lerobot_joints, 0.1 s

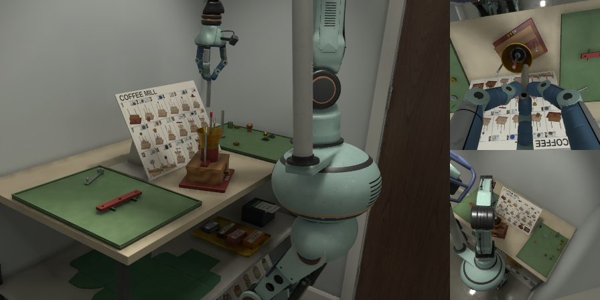R joints -39 -11 120 -7 67 -11, 251 185 353, 1 -3 -100, 60 80 -1, 8, tips 0 -13 147, 10 5 146, -11 7 146. Torso joints 287. Base. Camera -533 1267 563, 52 -79 -32, -82 -56 6
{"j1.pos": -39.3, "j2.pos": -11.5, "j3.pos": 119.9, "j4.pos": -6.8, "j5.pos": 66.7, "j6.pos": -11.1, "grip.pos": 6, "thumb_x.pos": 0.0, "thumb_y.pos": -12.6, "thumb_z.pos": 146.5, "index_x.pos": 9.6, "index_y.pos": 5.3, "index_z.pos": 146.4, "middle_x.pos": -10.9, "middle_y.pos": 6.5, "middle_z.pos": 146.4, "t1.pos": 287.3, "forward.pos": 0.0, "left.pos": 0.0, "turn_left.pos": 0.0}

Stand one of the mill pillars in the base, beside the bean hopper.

{"j1.pos": -43.5, "j2.pos": -9.5, "j3.pos": 122.1, "j4.pos": -6.5, "j5.pos": 62.8, "j6.pos": -7.4, "grip.pos": 0, "thumb_x.pos": 0.0, "thumb_y.pos": -2.8, "thumb_z.pos": 141.7, "index_x.pos": -1.6, "index_y.pos": -2.4, "index_z.pos": 139.4, "middle_x.pos": 0.4, "middle_y.pos": -1.0, "middle_z.pos": 139.5, "t1.pos": 287.3, "forward.pos": -0.1, "left.pos": 0.3, "turn_left.pos": 0.0}
